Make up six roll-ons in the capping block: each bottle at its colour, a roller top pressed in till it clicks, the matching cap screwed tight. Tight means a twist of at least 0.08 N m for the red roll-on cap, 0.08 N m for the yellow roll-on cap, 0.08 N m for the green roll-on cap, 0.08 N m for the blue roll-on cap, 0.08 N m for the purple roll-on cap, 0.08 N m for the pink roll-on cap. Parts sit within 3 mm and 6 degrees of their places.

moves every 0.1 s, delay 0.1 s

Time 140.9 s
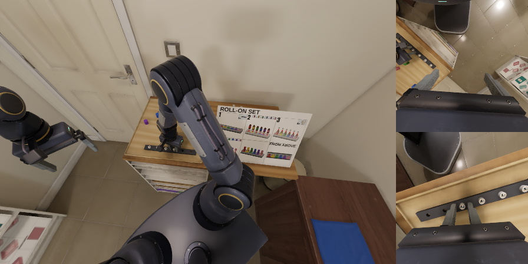C555 R468679350500600500406500533027e489549324 L404606303500600500419500442110e418533227 E465555

R501500499
R501500499500500500473
hold
hold
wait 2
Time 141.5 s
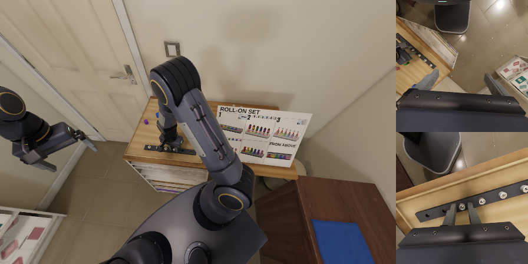C555 R468679350500600500406500533026e489550324 L404606303500600500419500442110e418533227 E465555

hold
hold
hold
R501489499
R502476500
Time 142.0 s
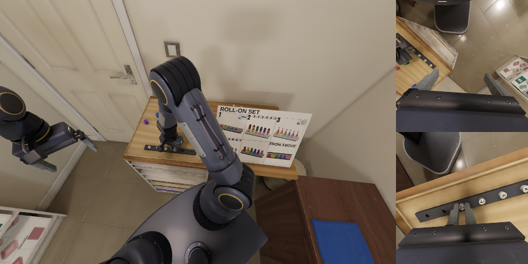C555 R468679350500600500406500533013e489550324 L404606303500600500419500442110e418533227 E465555

R504464502
R508457506
R515455515
R524461524
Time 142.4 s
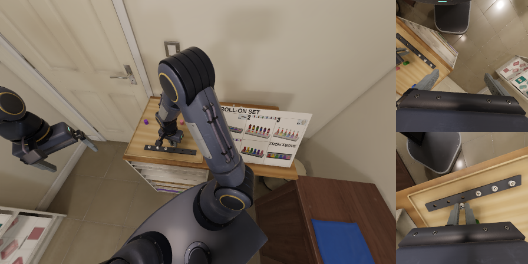C555 R470665352500600500406500533013e498541318 L404606303500600500419500442110e419533227 E465555

R531476532
R535489539
R536496543
R535499544
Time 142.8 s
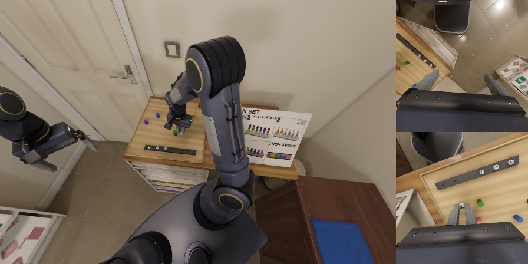C555 R482654365500600500406500533013e510538320 L404606303500600500419500442110e418533227 E465555

R535499544
R534500542
R534500541
R536500542
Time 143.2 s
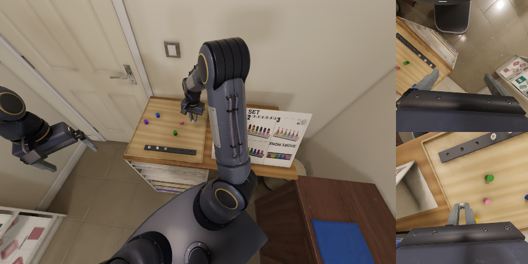C555 R497653384500600500406500533013e515542329 L404606303500600500419500442110e418533227 E465555

R537499540
R539499539
R541499536
R543499533500499500500
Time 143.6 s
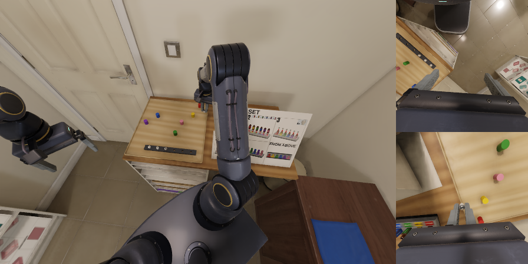C555 R513654403500600500406500533013e520549340 L404606303500600500419500442110e418533227 E465555

R545499529
R548500525
R552499519
R554499512e520513511
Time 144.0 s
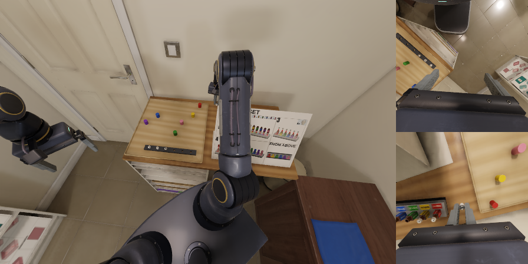C555 R533654416500600499405500532013e528557348 L404606303500600500419500442110e418533227 E465555

R553499505501500500500e520510507
R554499500e523508505
R555499494e524506502
R554499490
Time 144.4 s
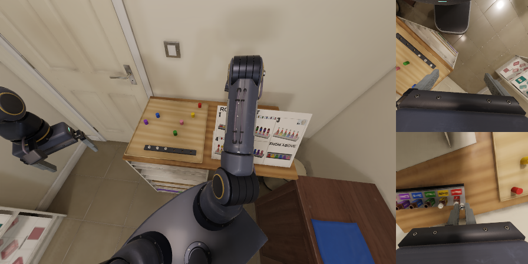C555 R556654420500600500405500532013e537561351 L404606303500600500419500442110e418533227 E465555

R548500487
R540501486
R528507488
R515512493
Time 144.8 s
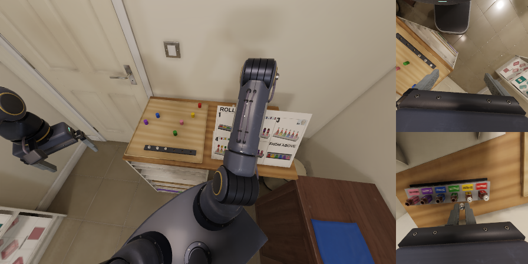C555 R577654415500600500405500532013e547563351 L404606303500600500419500442110e418533227 E465555

R506512496
R502508498
R500504498
R499502498
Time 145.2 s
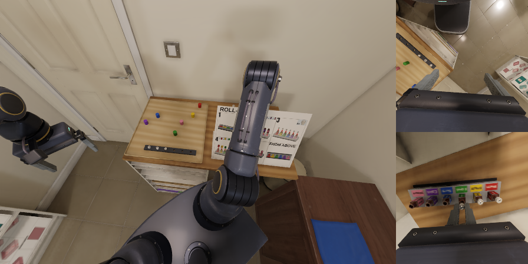C555 R581659414500600500405500532013e549565352 L404606303500600500419500442110e418533227 E465555

R499500499
hold
hold
hold
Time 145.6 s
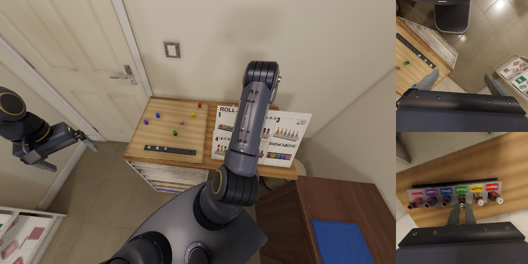C555 R581660414500600500405500532013e549565352 L404606303500600500419500442110e418533227 E465555

hold
hold
R499498498
hold
hold
R500499498
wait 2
R499500499
R499502499
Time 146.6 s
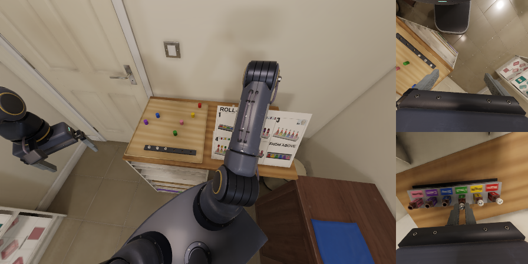C555 R581660413500600500405500532013e549565352 L404606303500600500419500442110e418533227 E465555

R499505499
R500507499
R500508499
R500508498
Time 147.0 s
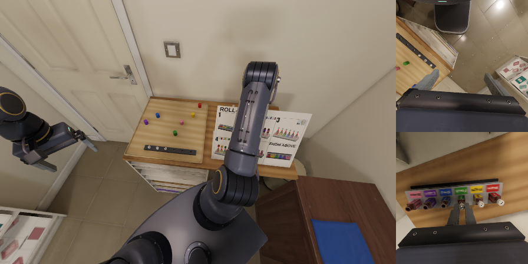C555 R581663413500600500405500532013e549566352 L404606303500600500419500442110e418533227 E465555

R500507498
R499508498
R499509498
R499507498
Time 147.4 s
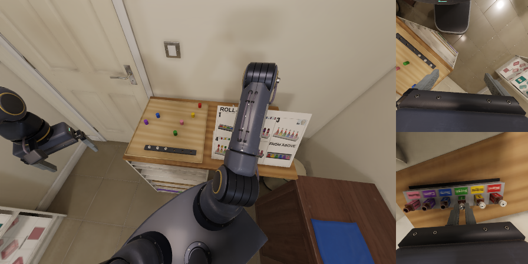C555 R582664414500600501405500532013e550567353 L404606303500600500419500442110e418533227 E465555

R499501498
R499496498
R499494498
hold
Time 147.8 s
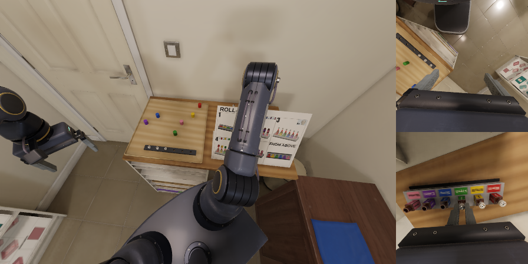C555 R581663413500600500405500532013e549567353 L404606303500600500419500442110e418533227 E465555

R500497498
hold
hold
R500500498
R500502498500500500514
